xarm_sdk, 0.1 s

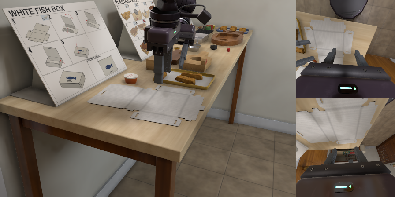R 415 -112 121, 9 64 -77, -99 14 0, 58. L 417 28 133, 1 -12 -99, 15 98 -11, 60. Base. Camera 337 664 342, 16 -90 -40, -98 -19 2
right.set_servo_cartesian([415.1, -111.6, 121.1, 180.0, 40.1, -97.8])
right.set_gripper_position(446)
left.set_servo_cartesian([416.5, 27.8, 133.4, -173.4, 1.5, 171.4])
left.set_gripper_position(466)
base.move(0.0, 0.0, 0.0)

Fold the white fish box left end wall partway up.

right.set_servo_cartesian([415.3, -111.9, 121.3, 180.0, 40.0, -97.8])
left.set_servo_cartesian([411.4, 36.3, 131.8, -175.0, -0.2, 172.3])
base.move(0.1, -0.1, 0.0)
